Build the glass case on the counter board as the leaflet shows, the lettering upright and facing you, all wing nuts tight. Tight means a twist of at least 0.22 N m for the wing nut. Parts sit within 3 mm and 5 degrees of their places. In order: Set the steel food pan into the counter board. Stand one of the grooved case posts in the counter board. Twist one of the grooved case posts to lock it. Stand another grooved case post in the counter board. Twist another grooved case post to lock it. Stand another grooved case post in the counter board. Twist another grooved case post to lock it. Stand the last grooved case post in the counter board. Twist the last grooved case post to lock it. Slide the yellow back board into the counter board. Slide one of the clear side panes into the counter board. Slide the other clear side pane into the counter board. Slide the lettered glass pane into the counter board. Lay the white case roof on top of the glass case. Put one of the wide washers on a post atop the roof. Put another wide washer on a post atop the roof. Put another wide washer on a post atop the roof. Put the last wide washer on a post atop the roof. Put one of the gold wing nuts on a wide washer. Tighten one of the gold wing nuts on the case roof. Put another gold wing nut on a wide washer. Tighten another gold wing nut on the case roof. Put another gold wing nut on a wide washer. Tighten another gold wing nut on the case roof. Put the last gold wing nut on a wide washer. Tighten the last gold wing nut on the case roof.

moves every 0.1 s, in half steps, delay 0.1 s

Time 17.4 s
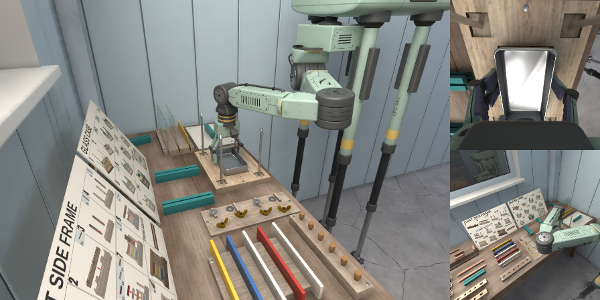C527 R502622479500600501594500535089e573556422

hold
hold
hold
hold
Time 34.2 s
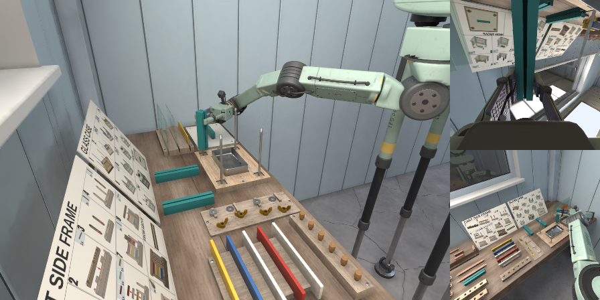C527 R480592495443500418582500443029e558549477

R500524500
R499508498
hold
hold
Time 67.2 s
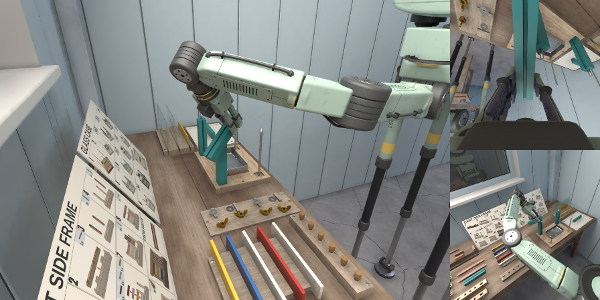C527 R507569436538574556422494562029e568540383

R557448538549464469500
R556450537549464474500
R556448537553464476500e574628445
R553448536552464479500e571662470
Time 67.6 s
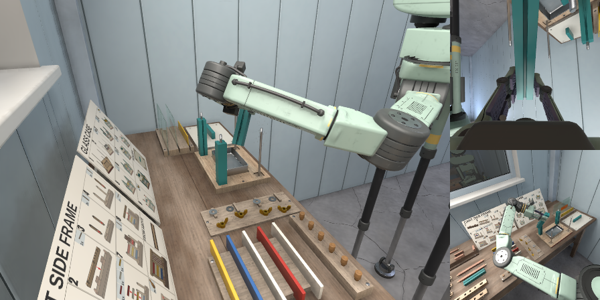C527 R518559445532542585407494537029e581554369

R552450534554462478500e572674493
R550454531551466480500e575646502
R535478521538476485500e561604506
R519504512519486493500e539562507
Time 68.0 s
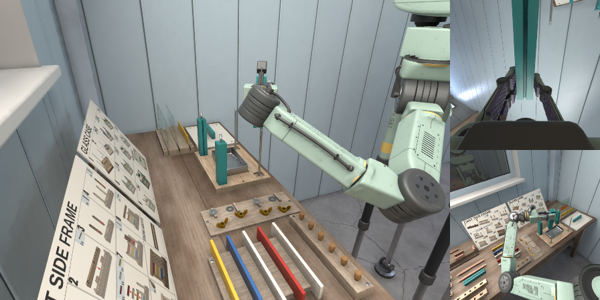C527 R529549452512506599401498512029e596585365

R506514506508494498500e517530506
hold
hold
hold
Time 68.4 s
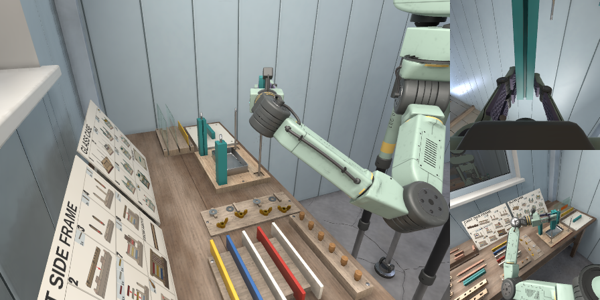C527 R530550453508500600400500508029e601593366

R500500500
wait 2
R502502499
R501506497
R501508497
R501510497
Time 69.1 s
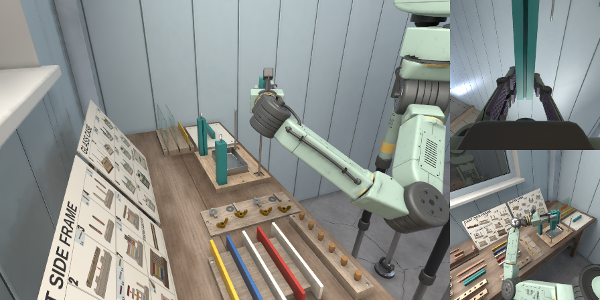C527 R530551452507500600400500507029e601594366

R502512499
R500512500
R500508500
hold
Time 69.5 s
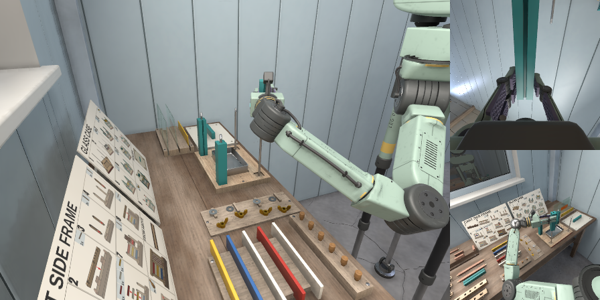C527 R531553452508500600400500508029e602595367

R500500500
hold
hold
R500518500
R500540500
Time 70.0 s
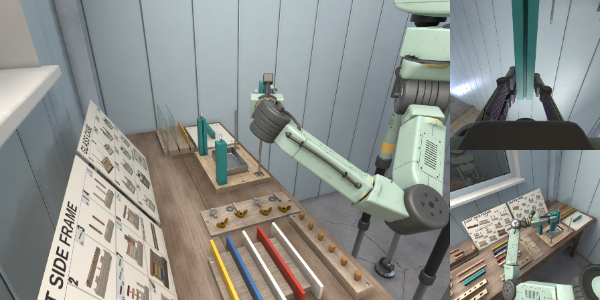C527 R531554452508500600400500508029e602595367

R500566500
R500584500
R500594500e524542518
R500596500e524538518
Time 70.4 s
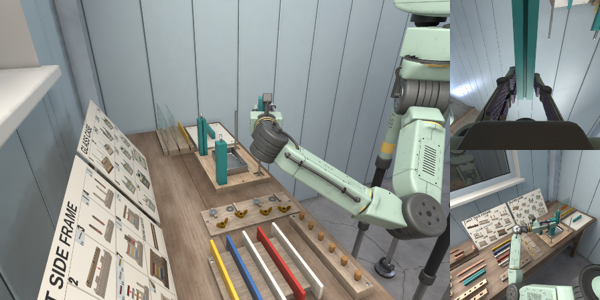C527 R531569452507499600400499507029e606603370

R500594500e523536519
R501592502e520534523
R500580500e516528519
R500566500
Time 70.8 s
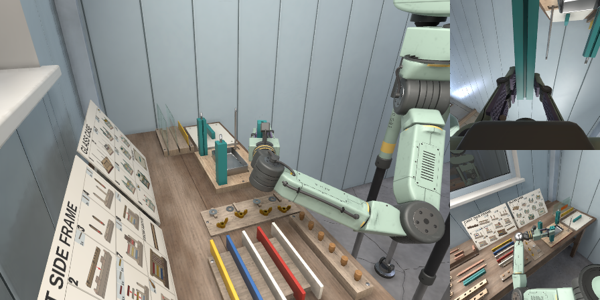C527 R530588452507499600400500507029e611611374

R500542500
R500524500
hold
hold
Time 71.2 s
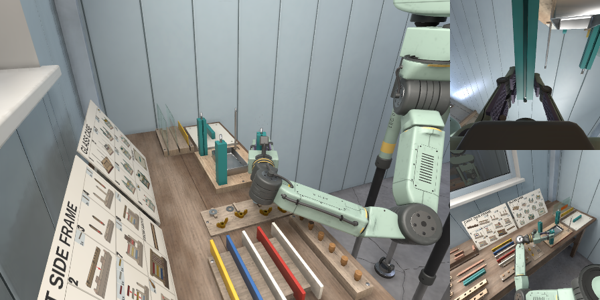C527 R530596452508500600400500508029e613615377

hold
R500500500500500500518
hold
hold
hold
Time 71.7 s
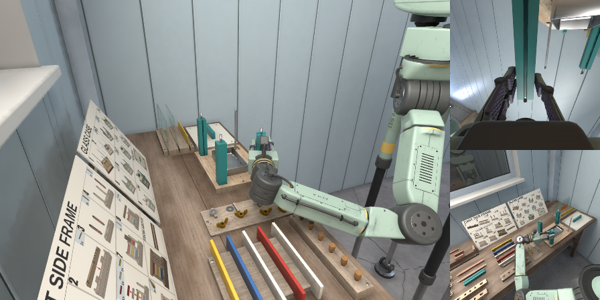C527 R530596452508500600400500508038e613615377

hold
hold
R500500500496500500500
R501498502488500500500
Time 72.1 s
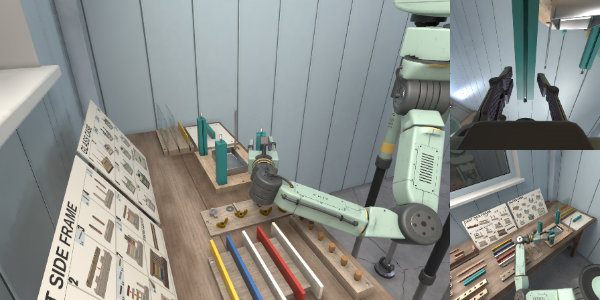C527 R530596452508500600400500508047e613615377

R501496502475500501500
R499496503458500504500
R500494504444500507500
R500492504435500508500e459384441
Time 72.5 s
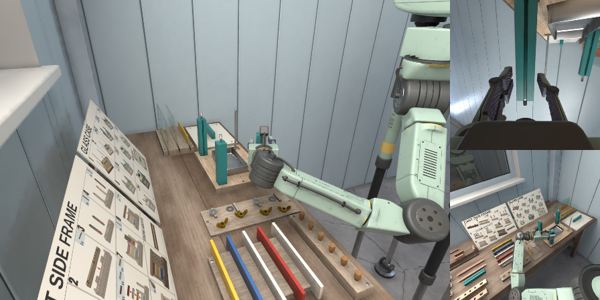C527 R530596453507522597400500508047e611608371

R500492504431500505500e451368448
R501492502431500505500e447360461
R501492502430500506500e441362481
R501490502430500506500e436362501
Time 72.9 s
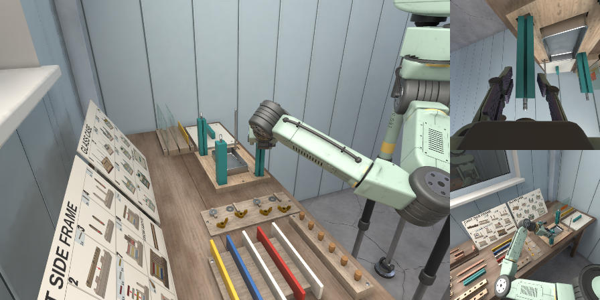C527 R531594453506561579400500508047e601582361

R501490502431500505500e434360518
R498490501432500507500e432358535
R500490500432500507500
R500490500437500507500
